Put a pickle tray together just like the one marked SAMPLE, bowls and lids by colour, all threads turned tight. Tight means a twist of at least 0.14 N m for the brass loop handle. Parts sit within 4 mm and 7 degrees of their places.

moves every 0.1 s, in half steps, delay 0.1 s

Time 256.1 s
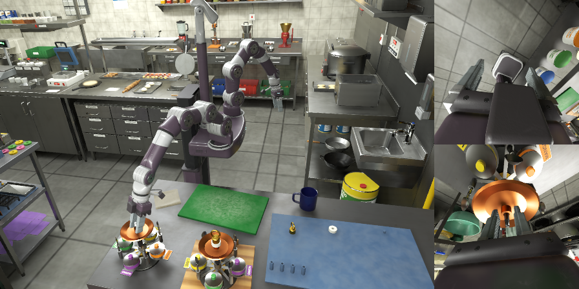C530 R410721470476594476572500430032e457629535 L590706715515598485511483402094e541600698

R527450515500496500540
R553450518500490500540
R582456522500486500536
R601470522500482500500
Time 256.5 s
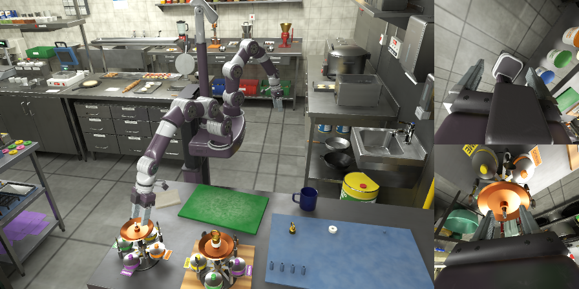C530 R419711473477594474575500434073e464619540 L590706715515598485511483402094e541600697

R610484519502480499500
R614494518501478498500
R614502518501476498500
R614508518501474498500
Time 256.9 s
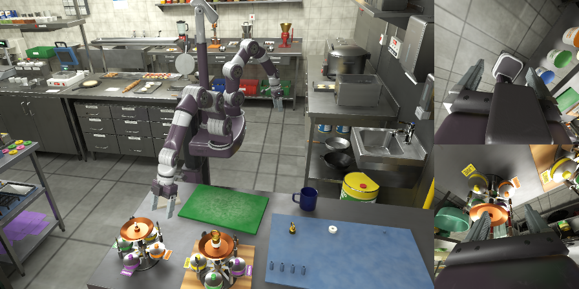C530 R442708477481594471584500446073e476611545 L590706715515598485511483402094e541600697

R613512516499472498500
R613516516500472500500
R615518516502470499500
R615520516501468498500
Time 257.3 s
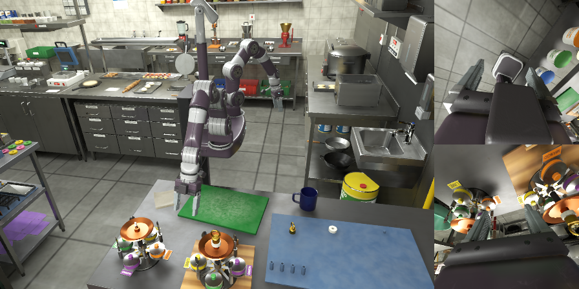C530 R466711481486594468593501464073e486608547 L590706715515598485511483402094e541600697

R615522514499466498500
R613524516499466498500
R613524516501466498500
R615526516501466498500
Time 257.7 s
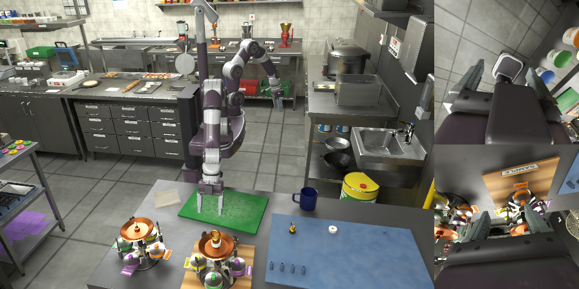C530 R490716483495594466599501487073e495608547 L590706715515598485511483402094e541600697

R615528516499464498500
R615528516499464498500
R615528516499464498500
R613528516499466498500
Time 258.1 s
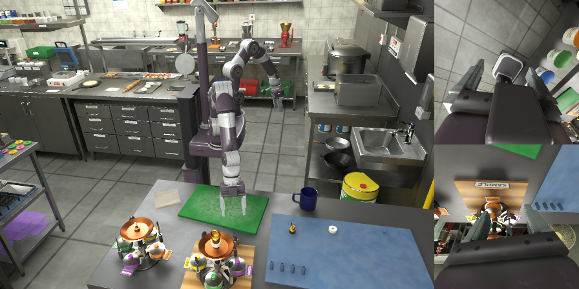C530 R514722486503594466599501513073e504611545 L590706715515598485511483402094e541600697

R614530518501466498500
R616530518501466498500
R616530518499466498500
R615530520499468498500
